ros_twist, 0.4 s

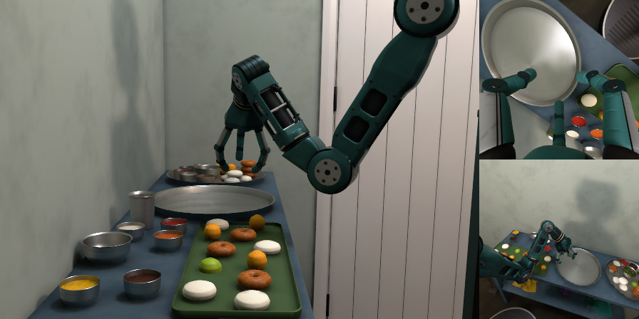R 433 -233 134, 9 -21 -97, -12 97 -22, 71, tips 0 -50 153, 35 20 153, -35 20 153. Base. Camera 343 953 323, 8 -99 -15, -100 -8 1

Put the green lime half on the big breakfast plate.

twist: {linear: {x: 0.012, y: 0.235, z: -0.041}, angular: {x: 0.28, y: 0.16, z: 0.59}}
gripper: {position: 0.051}
thumb: {thumb_x: 0.000, thumb_y: 0.026, thumb_z: -0.002}
index: {index_x: -0.006, index_y: -0.004, index_z: -0.002}
middle: {middle_x: 0.006, middle_y: -0.004, middle_z: -0.002}
cmd_vel: {linear: {x: 0.000, y: 0.000}, angular: {z: 0.000}}
